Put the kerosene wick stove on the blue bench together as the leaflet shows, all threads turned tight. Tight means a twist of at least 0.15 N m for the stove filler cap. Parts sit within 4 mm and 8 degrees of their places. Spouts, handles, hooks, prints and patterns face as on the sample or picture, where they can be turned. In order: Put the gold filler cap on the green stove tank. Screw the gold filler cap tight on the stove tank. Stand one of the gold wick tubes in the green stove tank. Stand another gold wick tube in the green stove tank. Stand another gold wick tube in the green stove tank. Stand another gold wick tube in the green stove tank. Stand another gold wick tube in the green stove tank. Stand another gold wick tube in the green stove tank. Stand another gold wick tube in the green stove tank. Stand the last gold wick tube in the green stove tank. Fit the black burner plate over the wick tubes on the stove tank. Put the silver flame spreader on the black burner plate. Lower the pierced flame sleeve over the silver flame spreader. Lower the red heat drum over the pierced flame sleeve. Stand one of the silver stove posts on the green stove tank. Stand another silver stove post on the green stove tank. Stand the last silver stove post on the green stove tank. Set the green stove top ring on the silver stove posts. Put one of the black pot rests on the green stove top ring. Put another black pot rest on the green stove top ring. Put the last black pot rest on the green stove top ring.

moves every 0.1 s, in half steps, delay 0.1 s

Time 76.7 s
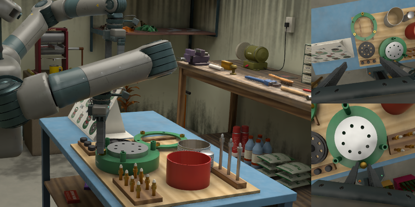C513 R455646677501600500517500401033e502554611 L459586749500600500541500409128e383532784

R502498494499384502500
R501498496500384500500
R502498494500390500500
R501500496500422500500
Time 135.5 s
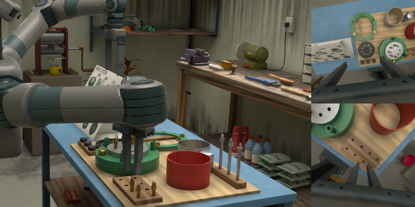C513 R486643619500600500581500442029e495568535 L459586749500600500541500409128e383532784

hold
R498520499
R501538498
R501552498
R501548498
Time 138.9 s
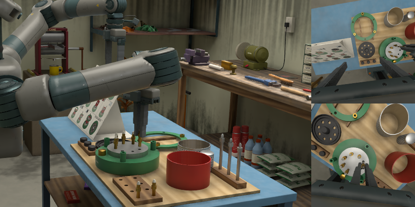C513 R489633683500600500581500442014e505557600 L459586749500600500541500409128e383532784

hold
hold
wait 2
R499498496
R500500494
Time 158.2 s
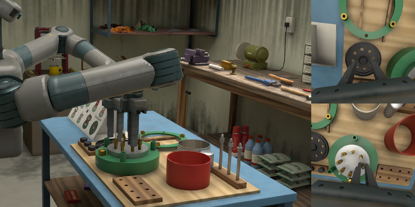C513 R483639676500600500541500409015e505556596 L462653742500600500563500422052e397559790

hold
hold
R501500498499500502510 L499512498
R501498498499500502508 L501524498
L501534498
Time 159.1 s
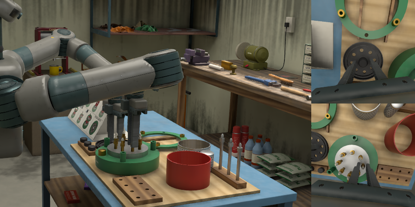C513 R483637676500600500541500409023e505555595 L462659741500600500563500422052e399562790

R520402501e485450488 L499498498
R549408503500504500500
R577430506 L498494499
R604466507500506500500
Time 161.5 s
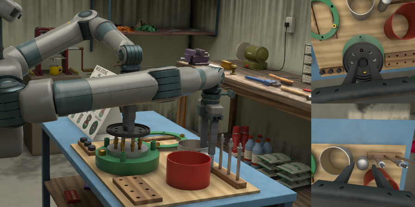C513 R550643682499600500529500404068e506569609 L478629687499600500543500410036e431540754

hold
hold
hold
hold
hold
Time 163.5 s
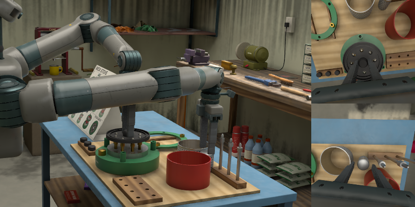C513 R550643682500600500529500404068e506569609 L478633687500600500543500410036e432543755

L498510499
L498510499
L498508501
hold
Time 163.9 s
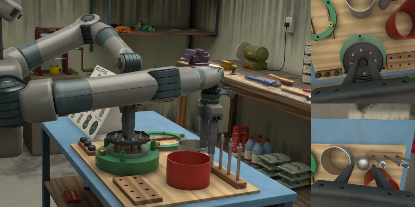C513 R550643682500600500529500404068e506569609 L478635687500600500543500410036e433544755

hold
L498500499
hold
hold
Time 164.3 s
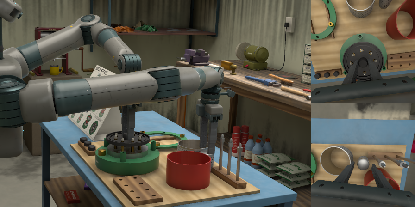C513 R550643682500600500529500404068e506569609 L478635687500600500543500410036e433544755

R498514499 L498500499500500500511
R500528500 L498498499
R500540500
R498536499 L498492499
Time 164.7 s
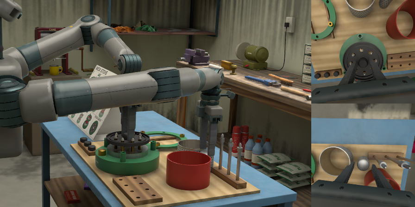C513 R550646683500600500529500404068e506572609 L478636687500600500543500410047e433544755

R496524499 L498472499
R496514499501500498474 L496448499
L498420501e480462497
R499498498 L500406508500502500500e475456500
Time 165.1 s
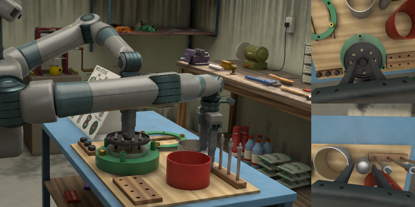C513 R550650683500600500529500404049e506573609 L478629687500600500543500410047e431541755

R499496498 L507416529500508500500
R499494498 L515442554500514500500
R498494499500500500493 L523480583500520500500
R498490499 L530510603500526500486
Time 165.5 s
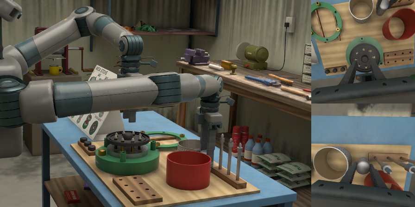C513 R550650682500600501529501404049e506573609 L480618693500600500539500408047e426537759

R492470500 L532534614500528500500
R484444500 L532548614500528500500e480556553
R462416502 L530556612502528499500e481554547
R439398502 L529562607502528499500e485556541
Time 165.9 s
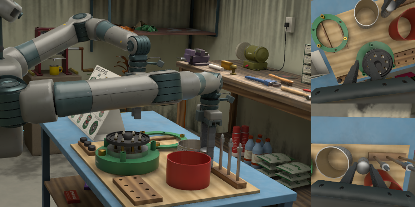C513 R549645683500600500529500404049e506569607 L486623712499600499523499403033e421546768

R417394503 L528566605502528499500e488560538
R401398505 L529568603501526498500e491562535
R391410506 L529570603501526498500e492558529
R384416506 L530572603501526498500e495562526
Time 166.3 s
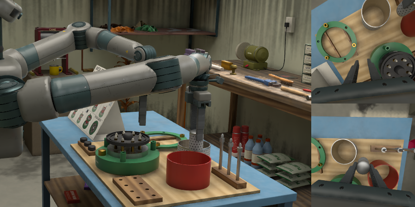C513 R535628683501600501529500404049e504557602 L491635730500600500507500400033e419556775

R378426507 L530572599502526499500e499558518
R372432505 L527570594502524499500
R368442506 L521558578502520499500
R366450508e481454509 L515546560501516498500
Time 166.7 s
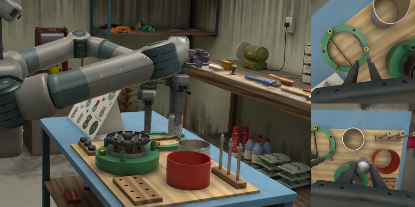C513 R515615685501600501529500404049e502548600 L496647747500600500492500400033e418565778

R364462507e481458516 L510526534
R361474509e482462522
R366500508e487478526
R381524505499500502500 L498498499502500501500
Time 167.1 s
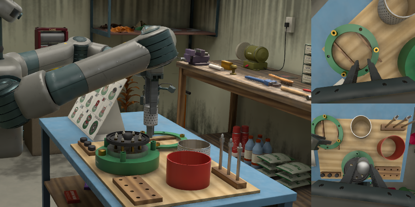C513 R492609687501600500529500404049e499540602 L498652753500600499487500401033e418568779

R415548502
R450554501 L501498498
R480542499
R492522498
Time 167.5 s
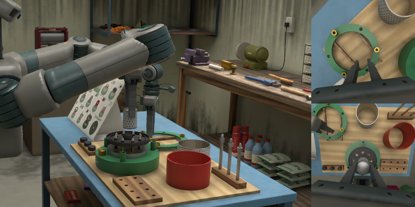C513 R479617687501600500529500404049e499542605 L498652753500600500487500401033e418568779

hold
hold
hold
hold
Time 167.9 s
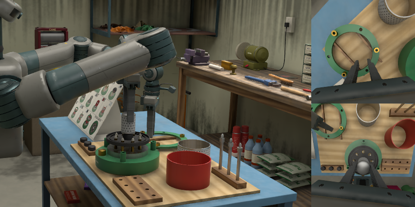C513 R478618687500600500529500404049e499543605 L498652753500600500487500401033e418568779

hold
hold
R499498496 L499498496
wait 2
R501500498
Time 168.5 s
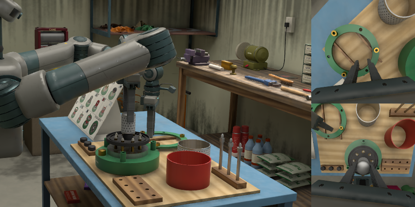C513 R478618687500600500529500404049e499543605 L498652753500600500487500401033e418568779

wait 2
R499498498
R497500497
R495502497
R495506497
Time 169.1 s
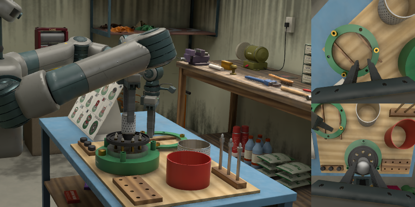C513 R478619687500600500529500404049e499543605 L498652753500600500487500401033e418568779

R497510497
R499512498
R499512498
R499510498
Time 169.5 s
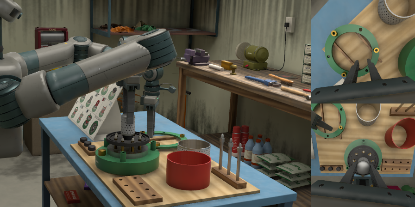C513 R478621687500600500529500404049e500544605 L498652753500600500487500401033e418568779

R498510499
R498510499
R499510498
R499510498
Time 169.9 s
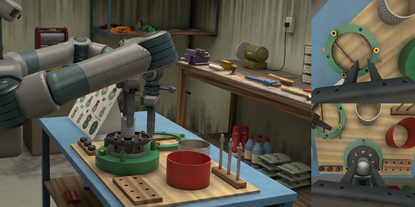C513 R478623687500600500529500404049e500546606 L498652753500600500487500401033e418568779

R499510498
R499508498
hold
R499502498
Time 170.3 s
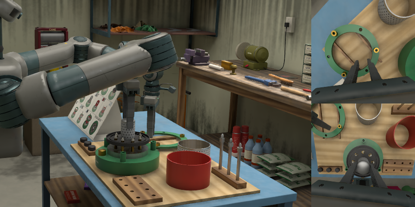C513 R478625687500600500529500404049e500546606 L498652753500600500487500401033e418568779

hold
hold
hold
R499498498500500500512
R499496498
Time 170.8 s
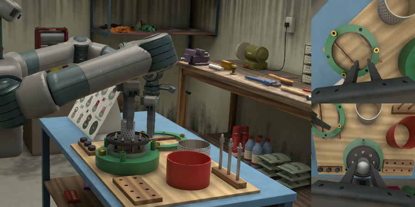C513 R478625687500600500529500404054e500547606 L498652753500600500487500401033e418568779

hold
R499490498
R499470498e494484500 L499496498
R501444498e488470497
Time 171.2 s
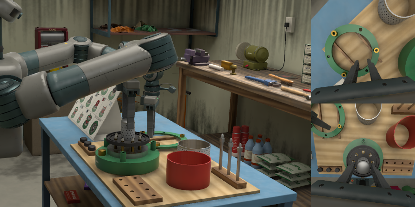C513 R478623687500600500529500404061e500546606 L498652753500600500487500401033e418568779

R506420500e485462494
R518412501e485466494
R548434505e493484494
R581468507e504508499
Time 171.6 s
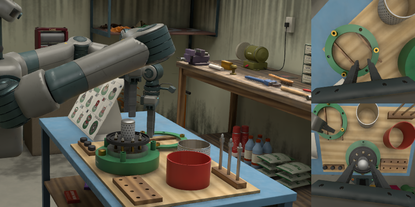C513 R481610687500600500529500404061e498539604 L498652753500600500487500401033e418568779

R609506510e514532504
R621534512500500500462e518546509
R623552512
R621562512
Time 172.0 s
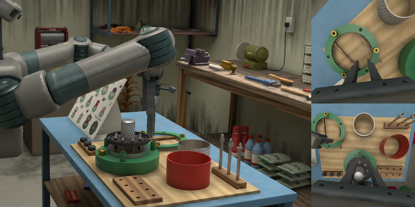C513 R500614690499600500529500404022e500545605 L498652753500600500487500401033e418568779

R619568511
R617574511
R615576512
R613578511
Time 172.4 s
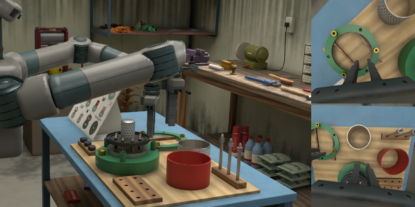C513 R521626692499600500529500404023e503556609 L498652753500600500487500401033e418568779

R610580513
R605578511
R589568509
R569554506
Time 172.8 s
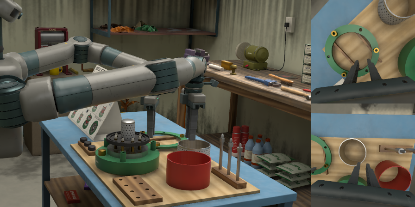C513 R539639694499600500529500404023e503567617 L498652753500600500487500401033e418568779

R540532504
hold
hold
hold
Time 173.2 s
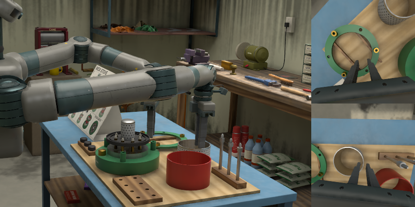C513 R544643695500600500529500404023e503571620 L498652753500600500487500401033e418568779

hold
R501516498
R501534498
R501546498
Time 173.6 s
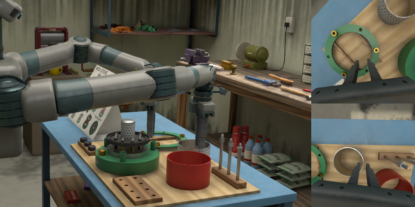C513 R544645695500600500529500404023e503572620 L498652753500600500487500401033e418568779

R499542498
R499530498
R499516498501502498478
R499504498
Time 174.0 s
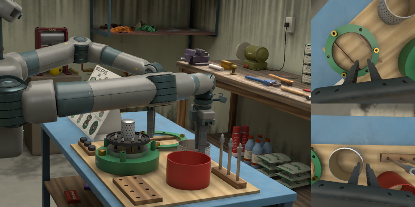C513 R545652695500600500529500404003e503575620 L498652753500600500487500401033e418568779

hold
R499498498500500500500
R498496499
hold
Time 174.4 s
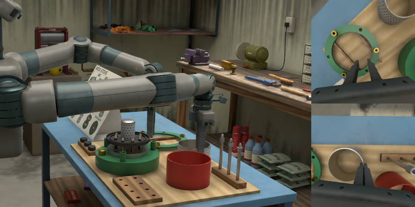C513 R545652695500600500529500404003e503575620 L498652753500600500487500401033e418568779

R497490497
R493470496e497480505
R488446493e497464497
R472416488e498448483
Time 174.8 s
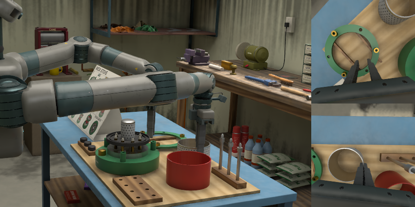C513 R544648695500600500529500404003e503572620 L498652753500600500487500401033e418568779

R453398481
R434390474
R421392469
R412398466
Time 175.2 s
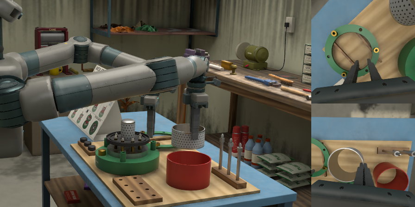C513 R535631692501600500529500404003e503560611 L498652753500600500487500401033e418568779

R406406465
R400412463
R394416462
R390422460e487444455
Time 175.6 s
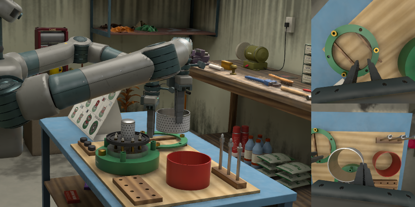C513 R519616686501600500529500404003e502550601 L498652753500600500487500401033e418568779

R387426458e484444459
R385434457e484448460
R383442456e483454462
R381456456e484462467
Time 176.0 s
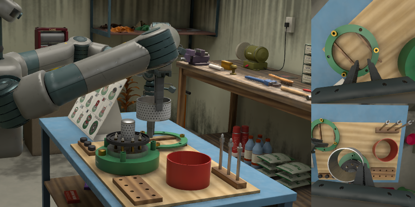C513 R500604679501600500529500404003e499540593 L498652753500600500487500401033e418568779

R387476458e487470472
R412510466
R440542478
R468580489
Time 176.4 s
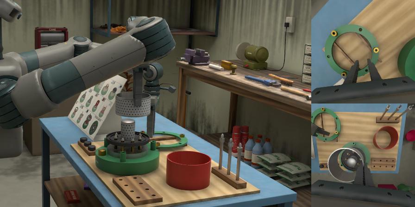C513 R484604673501600500529500404003e498536589 L498652752500600500487500401033e418568779

R487602494
R494600498e523552508
R497580497
R496546499
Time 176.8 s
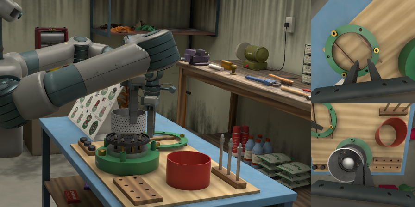C513 R483621673500600500529500404003e501544590 L498652753500600500487500401033e418568779

hold
R498504499
hold
hold
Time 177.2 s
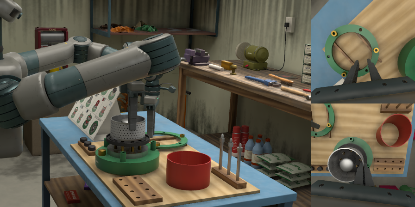C513 R483623673500600500529500404003e502546591 L498652753500600500487500401033e418568779

hold
R498500499
R500504500
R500508500
R500510500
R500510500
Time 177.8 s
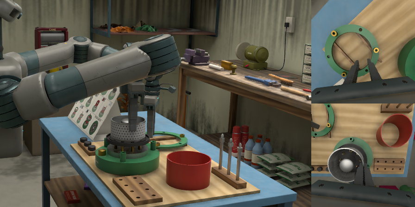C513 R483624673500600500529500404003e502547591 L498652753500600500487500401033e418568779

R498508499
R498506499
hold
R499502498
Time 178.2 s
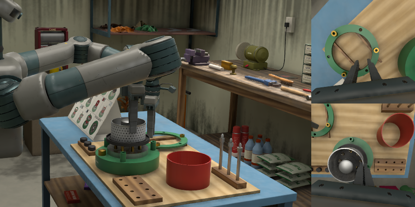C513 R483626673500600500529500404003e503547591 L498652753500600500487500401033e418568779

hold
hold
R499500498500500500511
hold
R499498498
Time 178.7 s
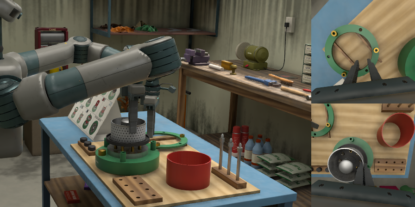C513 R483626673500600500529500404014e503548591 L498652753500600500487500401033e418568779

R499492498
R499474498
R499452498
R502428499
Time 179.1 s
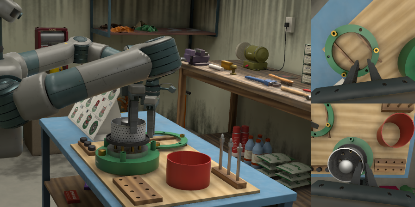C513 R483624673500600500529500404014e502546591 L498652753500600500487500401033e418568779

R511416497500498500500e486464492
R536426495500496500500e489472487
R564446492500494500500
R592482489500492500500
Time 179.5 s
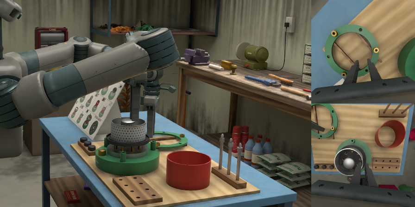C513 R486611673500600500530500405014e500541588 L498652753500600500487500401033e418568779

R607510487500490500508
R613534487500490500500
R611550486501490498500e518548494
R603564488501490498500
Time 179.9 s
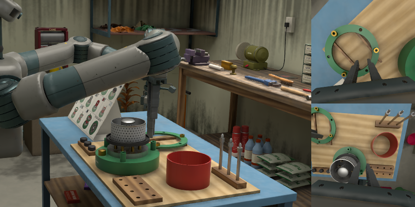C513 R504613671499600500535501406022e503548586 L498652752500600500487500401033e418568779

R594574488501490498500
R579586490501492498500
R562592492501494498500
R538586496
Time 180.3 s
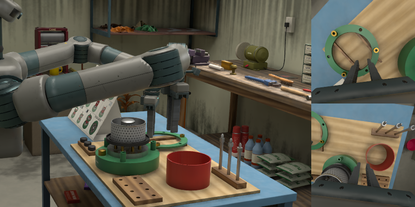C513 R520626669499600500540501408022e506557585 L498652752500600500487500401033e418568779

R518570496
R504542499
hold
hold
